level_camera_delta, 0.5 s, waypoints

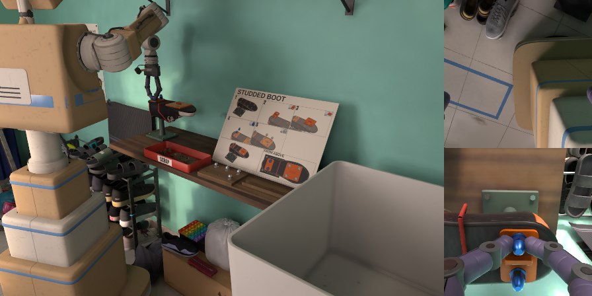R -304 329 1530, 0 100 0, -74 0 67, 7, tips 0 -12 145, 0 12 146. L -742 543 1419, 0 100 0, 97 0 -25, 126, tips 0 75 146, 0 -74 147. Base. Camera 1269, 0 35 94, 100 0 0

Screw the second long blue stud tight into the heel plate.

R500499500500566500493t500520489i500470483 L500500500 B500500500
